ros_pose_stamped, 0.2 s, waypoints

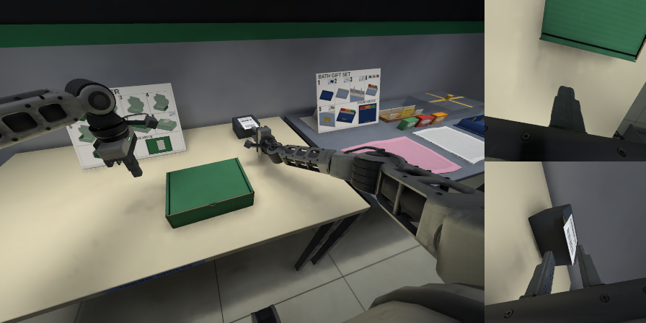R 725 -262 879, 99 5 -16, 16 2 99, 32. L 515 171 950, 0 0 -100, -100 -3 0, 0. Base. Camera 121 -24 1277, 72 -21 -66, -28 -96 0
right_pose: {position: {x: 0.7254, y: -0.2618, z: 0.8792}, orientation: {x: 0.523, y: 0.555, z: 0.467, w: 0.447}}
right_gripper: {position: 0.0316}
left_pose: {position: {x: 0.5146, y: 0.1705, z: 0.9504}, orientation: {x: -0.718, y: 0.696, z: 0.002, w: 0.000}}
left_gripper: {position: 0.0000}
base: {forward: 0.0000, left: 0.0000, turn_left: 0.000}

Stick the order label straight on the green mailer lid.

right_pose: {position: {x: 0.7249, y: -0.2618, z: 0.8812}, orientation: {x: 0.525, y: 0.552, z: 0.468, w: 0.448}}
left_pose: {position: {x: 0.5144, y: 0.1706, z: 0.9508}, orientation: {x: -0.720, y: 0.694, z: -0.003, w: -0.004}}
base: {forward: 0.0004, left: 0.0000, turn_left: 0.000}
